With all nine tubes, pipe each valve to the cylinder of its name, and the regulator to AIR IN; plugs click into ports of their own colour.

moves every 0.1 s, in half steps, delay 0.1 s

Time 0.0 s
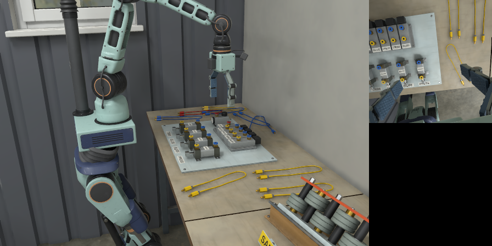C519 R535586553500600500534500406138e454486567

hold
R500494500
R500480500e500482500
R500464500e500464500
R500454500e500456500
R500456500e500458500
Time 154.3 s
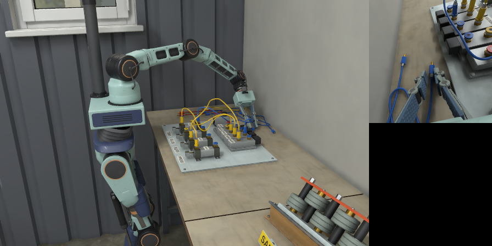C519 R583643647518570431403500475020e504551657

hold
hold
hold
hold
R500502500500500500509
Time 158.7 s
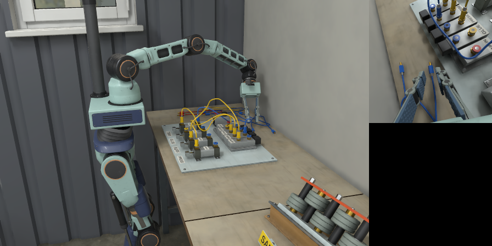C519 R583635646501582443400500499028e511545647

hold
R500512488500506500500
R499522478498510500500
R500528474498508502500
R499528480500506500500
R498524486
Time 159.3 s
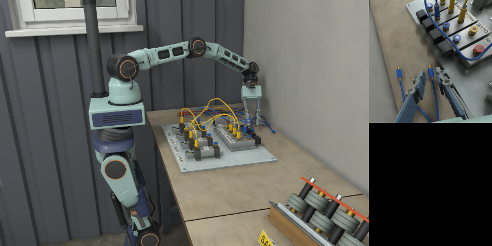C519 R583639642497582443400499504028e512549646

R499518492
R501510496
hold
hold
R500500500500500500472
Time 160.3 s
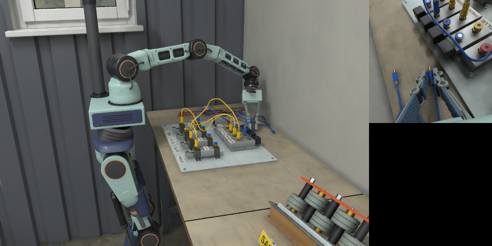C519 R583643640497582443400500506014e513550645

hold
hold
R500476502502500500500
R497448506508500499500
R494414511520502499500
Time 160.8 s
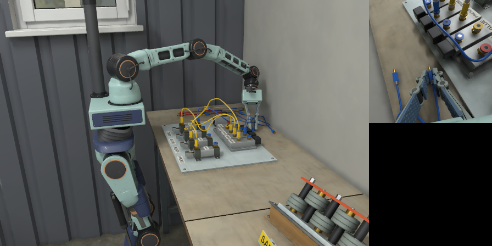C519 R583642640497582443400500506014e513548645

R487392516535506497500
R485378520545506497500
R482372522551506498500
R484370522553506496500
R482370522556508495500
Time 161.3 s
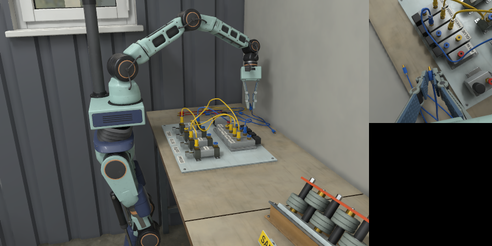C519 R580613644498596473400501509014e505513633

R480370521556508495500
R480366521556506495500
R482368522558506493500
R480372521558506493500
R480372521558506493500
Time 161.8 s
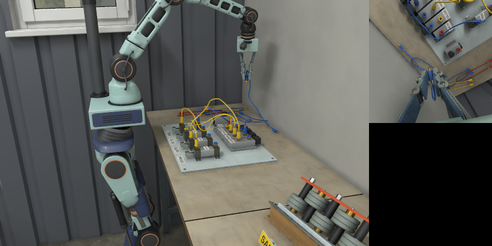C519 R574578650505597523401501515014e490487610

R480372521558506491500
R480376521556506489500
R480380521556506489500
R483396518550504490500
R488420512538502492500
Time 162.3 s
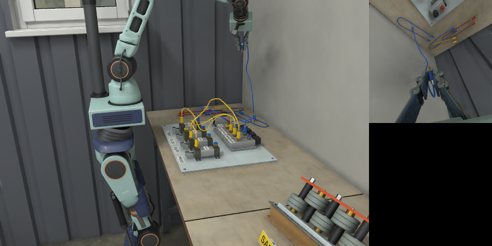C519 R568544656516572568402501522014e472476597

R494456509521500495500
R499486504508500499500
hold
hold
hold
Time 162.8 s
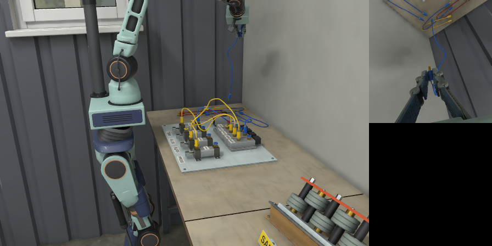C519 R566533657519558579403501523014e468475595

hold
hold
hold
hold
hold
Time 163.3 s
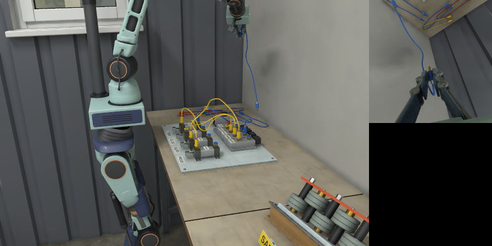C519 R567533657519558579403501523014e468475595

hold
hold
hold
hold
hold
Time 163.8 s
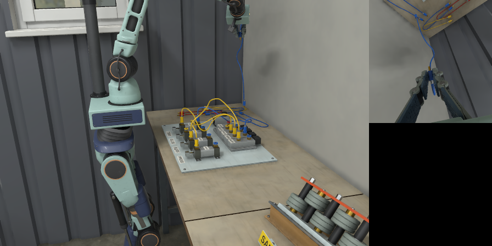C519 R567533657519558579403501523014e468475595

hold
hold
hold
hold
hold
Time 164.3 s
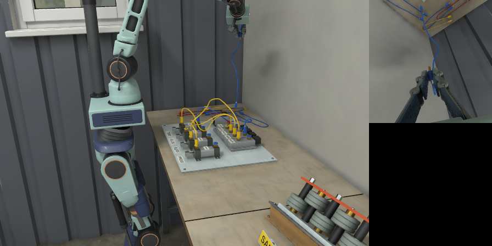C519 R567533657519558579403501523014e468475595

hold
hold
hold
hold
hold
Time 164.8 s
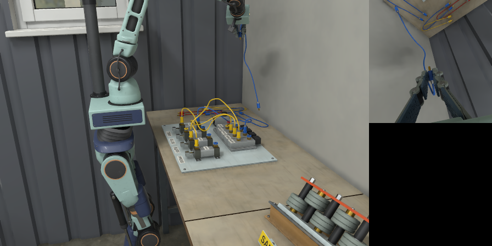C519 R567533657519558579403501523014e468475595

hold
hold
hold
hold
hold
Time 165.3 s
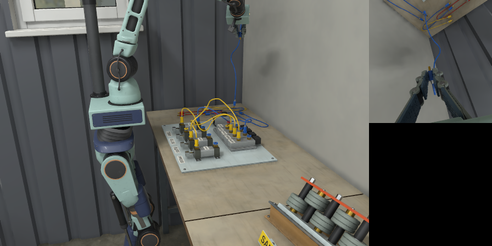C519 R567533657519558579403501523014e468475595

hold
hold
hold
hold
hold
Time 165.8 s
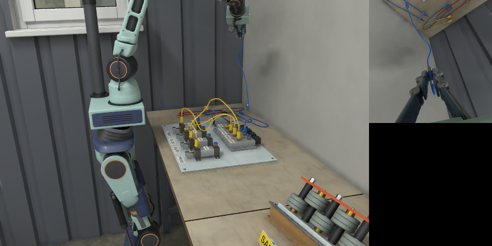C519 R567533657519558579403501523014e468475595

hold
hold
hold
hold
hold
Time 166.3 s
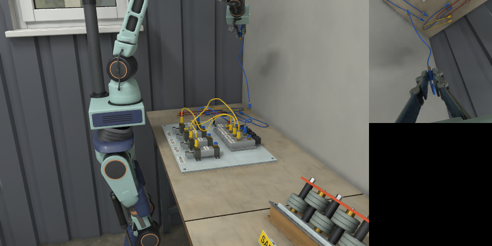C519 R567533657519558579403501523014e468475595

hold
hold
hold
hold
hold
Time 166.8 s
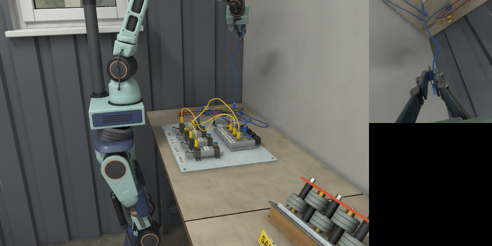C519 R567533657519558579403501523014e468475595

hold
hold
hold
hold
hold
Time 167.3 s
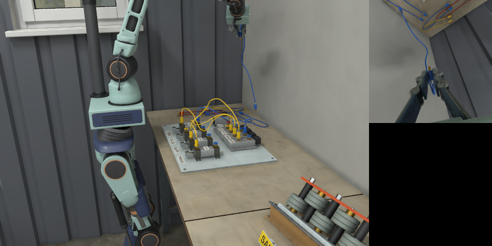C519 R567533657519558579403501523014e468475595

hold
hold
hold
hold
hold
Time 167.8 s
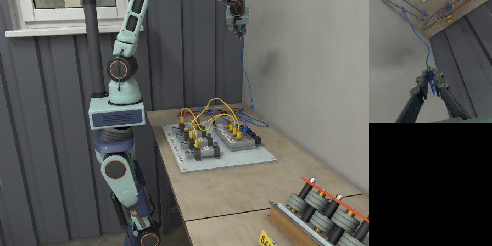C519 R567533657519558579403501523014e468475595

hold
hold
hold
hold
hold
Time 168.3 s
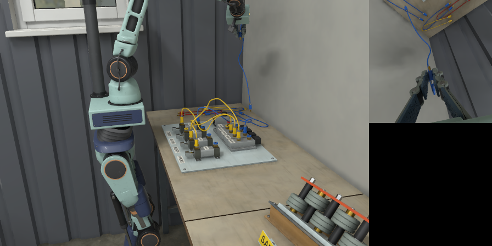C519 R567533657519558579403501523014e468475595

hold
hold
hold
hold
hold
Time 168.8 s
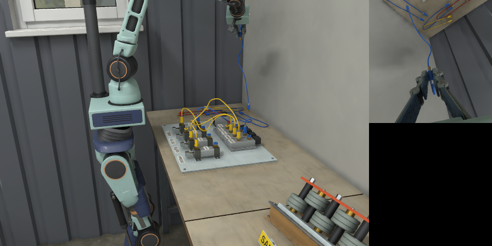C519 R567533657519558579403501523014e468475595

hold
hold
hold
hold
hold
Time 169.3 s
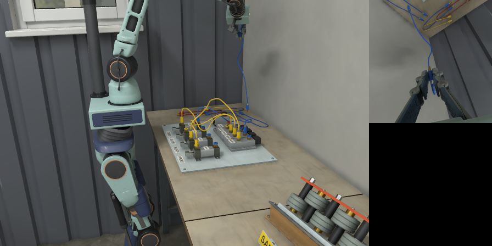C519 R567533657519558579403501523014e468475595

hold
hold
hold
hold
hold
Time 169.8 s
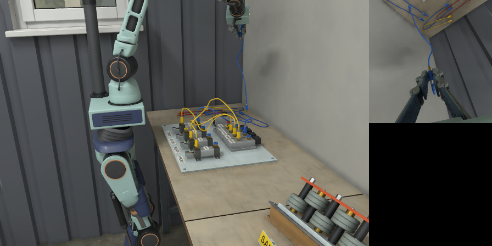C519 R567533657519558579403501523014e468475595

hold
hold
hold
hold
hold
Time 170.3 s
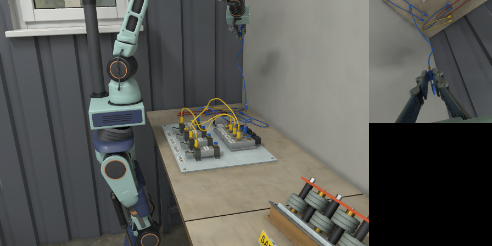C519 R567533657519558579403501523014e468475595

hold
hold
hold
hold
hold
R504482472
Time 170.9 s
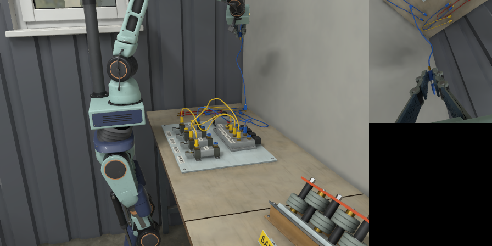C519 R567533657519558579403501523014e468475595

R514464439500502500500
R520448410
R524442399502502500500
R526454389502504500500
R527472383502504500500e527516460
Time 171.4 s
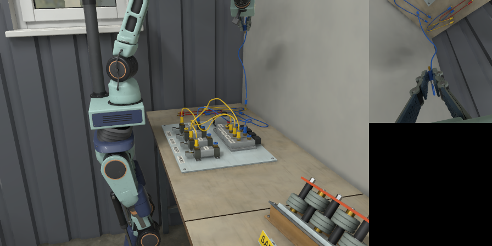C519 R570523640520558579403501524014e469475591

R529496379502504500500
R531512377500504500500
R529520379500504500500
R527524381500504498500
R526540385500504498500
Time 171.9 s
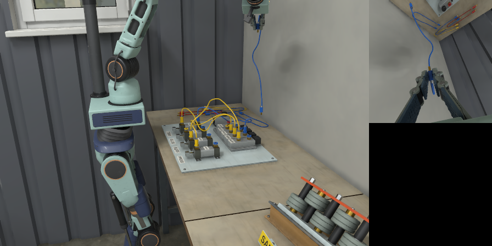C519 R578522608523558578404500528014e479481579

R527556391500504500500
R526570397500504500500
R524578399500504500500
R522578398500506500500
R522578400
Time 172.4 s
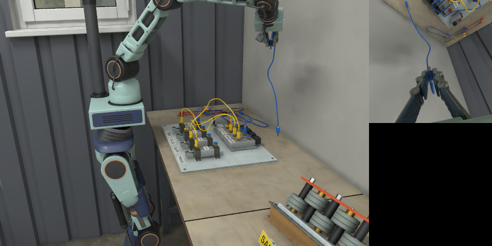C519 R585537578526557578405501531014e490494565

R524578400500504500500
R523578402500506500500
R512576413
R494568434500504498500
R466556472500504498500
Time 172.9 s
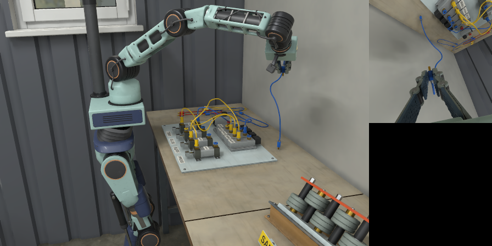C519 R591558552528557577406500535014e500516549

R440544507498504500500
R421538528498504502500
R407544540498504502500
R396556546
R391560548500502502500
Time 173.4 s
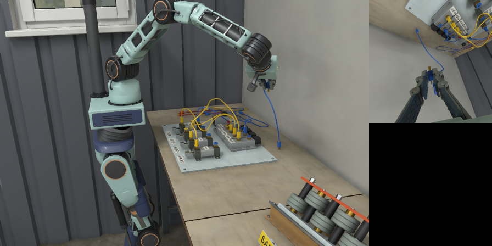C519 R575572553533557575408501539014e488501552

R395566548
R400570545500500502500
R400572545
R398572545
R402572545
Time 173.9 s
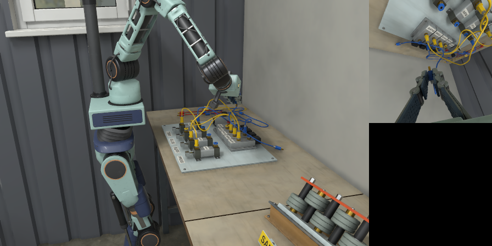C519 R547590565535557574409502541014e477490556

R404574544
R413580539
R428588533
R452584523
R472570512
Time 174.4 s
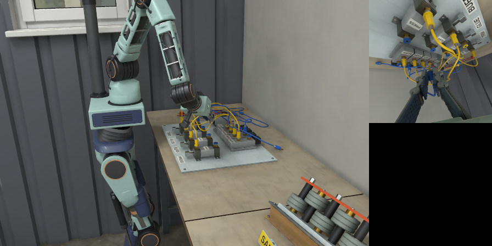C519 R523611576534557575409502541014e475492551

R489546504
R498520502
hold
R500500500
hold
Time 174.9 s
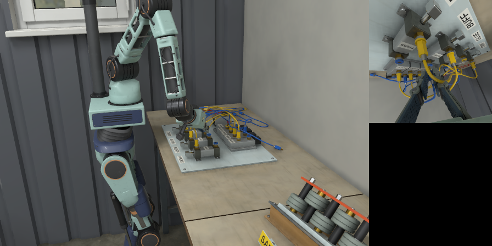C519 R519622577534557575409501540014e478498545

R505500509
R514500528502500502500
R522502542e507500507
R523508544e509502506
R517510533
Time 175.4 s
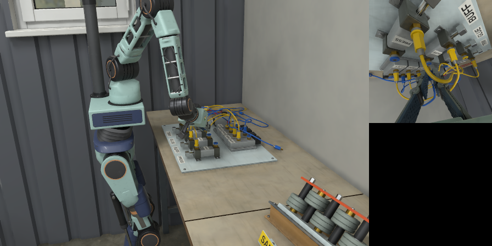C519 R522622583533557575408500540014e480498547

R508512515
R501510504
R500510498
R500510498
R500512500
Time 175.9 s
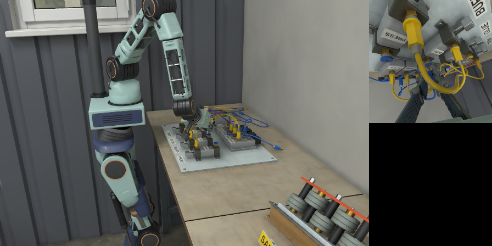C519 R524625587533557575409500540014e482500546

R500516500
R500518500498500500500
R500520500496500501500
R500524500495500503500
R500528500493500505500
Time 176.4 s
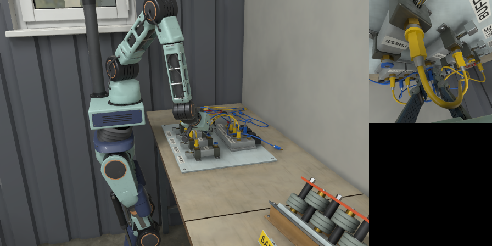C519 R524628587534557575409501541014e483503544

R500532500491500505500
R500530500
hold
R500524500
R500512500495500505500
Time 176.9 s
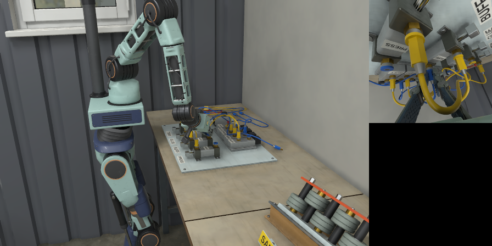C519 R524629587534556575409501541014e484504543

R500504500497500504500
R500498500498500502500
R500496500500500500500
R500494500
hold
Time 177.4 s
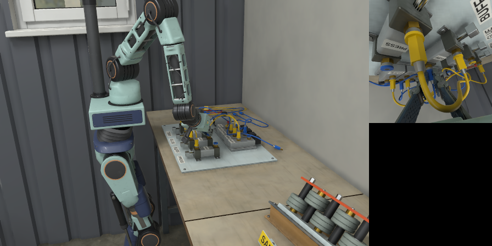C519 R524629587534557575409500541014e483503544

hold
hold
R500498500502500500515
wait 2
R497502495
R491490480
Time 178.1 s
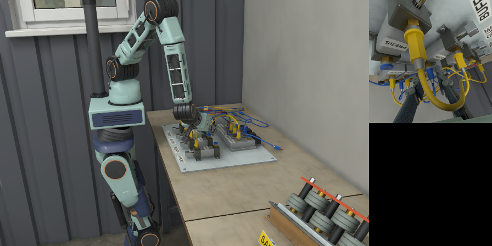C519 R524628587533557575409500541029e483503544

R485472465498496500500
R483454455493492503500
R487440453487484504500
R505424468479472507500
R527416486470460509500
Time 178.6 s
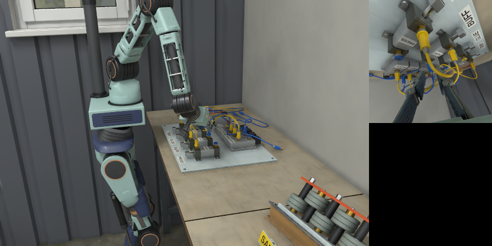C519 R521619578528561574406501535029e478495550

R548426502462452508500
R566442508459446506500
R577468510457446501500
R584486509456446495500
R583496511457444489500
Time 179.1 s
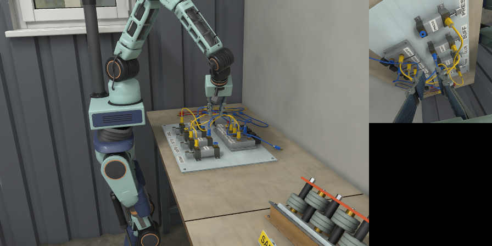C519 R534602577496585553400500492029e480484573

R583498511458444485500
R581502511458444481500
R581508511459444475500
R581518511462442470500
R580530509465442468500
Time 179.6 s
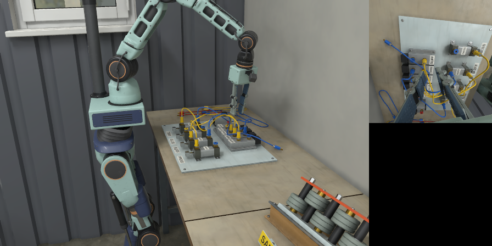C519 R556602580492599511418500442029e489487587

R578544506469444465500
R576552506474444461500
R575554502478444458500
R567554500484450461500
R547554499491464470500
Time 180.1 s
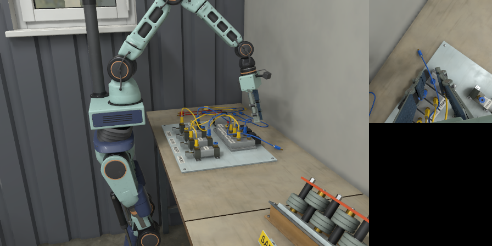C519 R578612583526596488459500409029e493489594

R529548498495478481500
R511530498498490489500
R500512498
hold
hold
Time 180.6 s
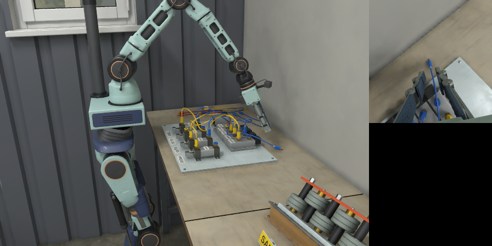C519 R586622583543590490477500403029e498493595

hold
hold
R513520496498500498500
R527540494497498493500
R537556494497498491500
R540560492498500489500
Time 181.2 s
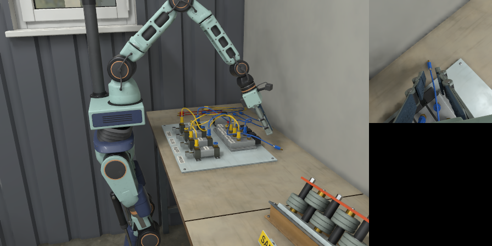C519 R588626582545589490478500403029e502497596

R535556493498500489500
R527548494497500491500
R516536499
R509526497
R502514498
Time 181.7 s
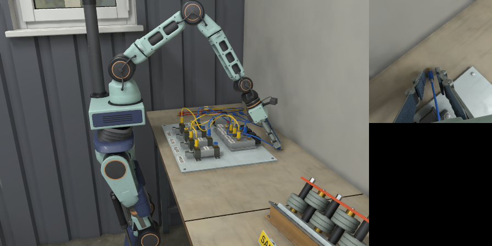C519 R597640581551585488478500402029e511509600

hold
hold
R500498500500500500472
hold
hold
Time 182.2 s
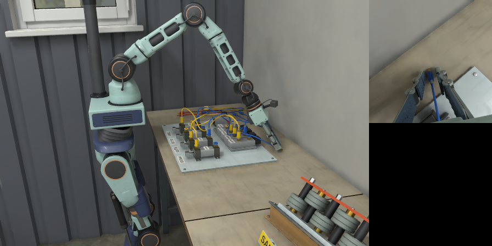C519 R597641580551585488478500403026e512510600

hold
hold
hold
hold
hold
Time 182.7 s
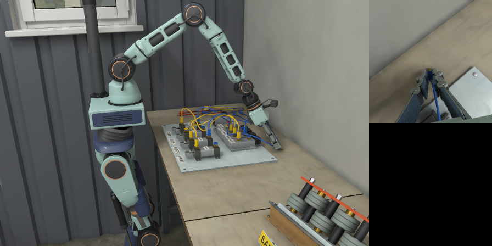C519 R597641580551585488478500403012e512510600

hold
hold
R500480500501502504500
R500460502503506509500
R498444502507514521500
R492438501511522534500
